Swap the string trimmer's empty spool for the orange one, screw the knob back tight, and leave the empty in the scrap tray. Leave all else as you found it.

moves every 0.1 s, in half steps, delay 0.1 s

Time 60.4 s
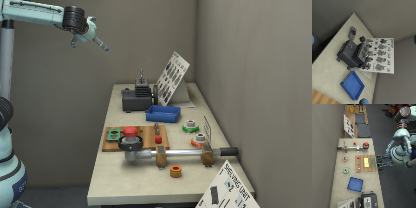C519 R431560639507540591592462509142t500418647i571541647m429541647e339529575

hold
B502502500
B506506500
B511512500
B517518500
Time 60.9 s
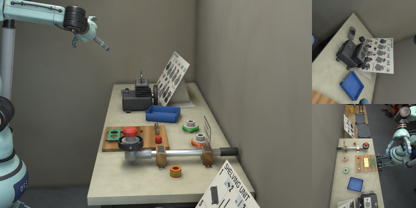C519 R432559641508540591592462509142t500418647i571541647m429541647e340529576

B522523500
B526527500
B529531499
B531533499
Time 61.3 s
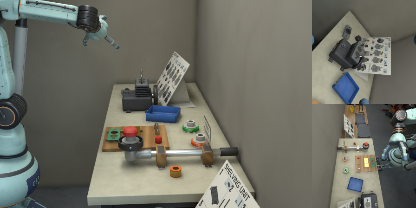C519 R443559651508540591592462509142t500418647i571541647m429541647e349529586

B532534500
B533535500
B532533500
B530531500
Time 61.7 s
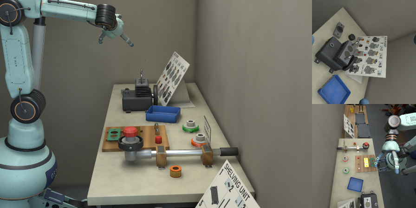C519 R458560667508540591592462509142t500418647i571541647m429541647e364529601

B527528500
B523525500
B519520500
B514514499
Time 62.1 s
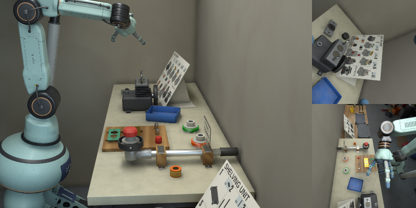C519 R469560679508540591592462509142t500418647i571541647m429541647e376529613

B508508499
hold
hold
hold
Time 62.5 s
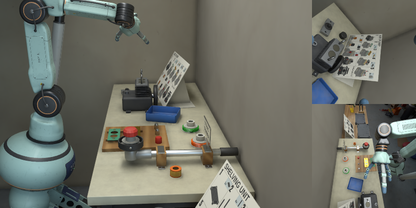C519 R473560681508540591592462509142t500418647i571541647m429541647e381529617

hold
hold
hold
R506510490496504504500t500502500i498499500m502499500
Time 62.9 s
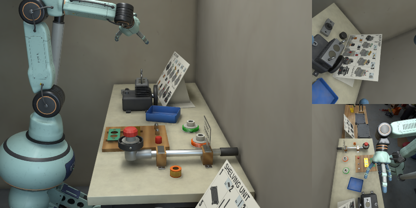C519 R472560681508540591592462509142t500418647i571541647m429541647e380529617

R513522478490510508500t500512500i490494500m510494500
R519534466486518514500i490494500m510494500
R523542457484522516500t500510499i491495499m509495499
R523546451482524518500t500506499i491495499m509495499
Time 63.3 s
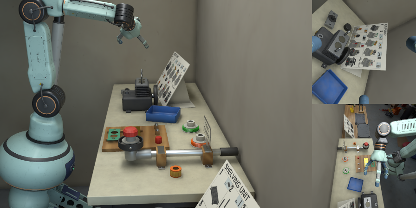C519 R476565675513548587595469502125t500430647i561535647m439535647e380529618

R523546449482524518500t500505500i490495500m510495500
R519542447482524518500t500505500i489494500m511494500
R517542444482526516500t500507500i495497500m505497500
R518542442482526516500t500508500i496497500m504497500
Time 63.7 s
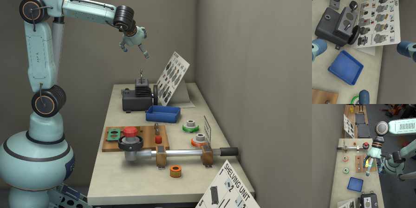C519 R481576663521561576598482488102t500437646i549529647m451529647e381529620

R516540440482526516500t500509500
R514538438482528516500t500500501i493496500m507496500
R510536436484528516500t500511500i478488497m522488497
R508534436484528514500t500502500i500501500m500501500
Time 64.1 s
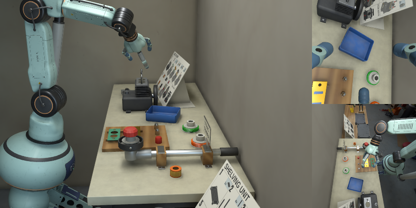C519 R484585649527573563595490470089t500444647i544525647m456525647e381529622

R508534436484528514500t500502499i506504500m494504500
R504532434484528514500i511506501
R502530432484530512500t500499500m495502500
R500528430484530512500
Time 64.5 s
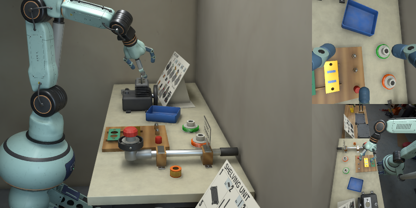C519 R485592634531582548587495451088t500448646i545526647m456526646e382529624

R498526430484530512500
R496526428484530512500
R492524428484530510500
R490520428484530510500
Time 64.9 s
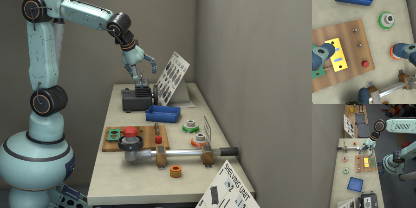C519 R485598618533589531574496433090t500447647i546527647m454526646e382529625

R488518428482530510500
R486518428482530508500
R484516428484530508500
R480514425484532506500
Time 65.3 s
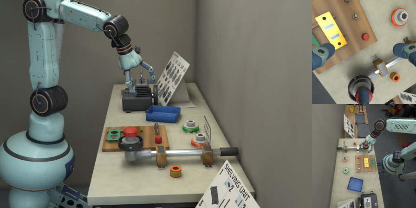C519 R482602603532594514560491420090t500447647i546527647m454526646e383529627

R478512427484532506500
R476508427484530506500
R476508429484530506500
R478506443486524504500
